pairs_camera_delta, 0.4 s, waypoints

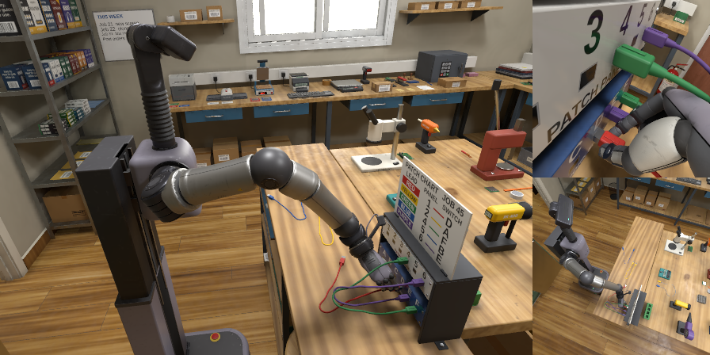R 331 280 842, 58 70 42, 12 43 -89, 2, tips 12 29 104, 13 50 106, 6 38 53, -8 36 47. Base. Camera 737, -4 -88 -47

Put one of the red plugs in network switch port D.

position x=-1 y=+2 z=-2 rotation rx=+0.3 ry=-0.1 rz=-0.1 grip=+6 thumb thumb_x=+0 thumb_y=-5 thumb_z=+0 index index_x=-1 index_y=+5 index_z=+0 ring ring_x=+0 ring_y=+0 ring_z=+0 | base forward=+0 left=+0 turn_left=+0.0
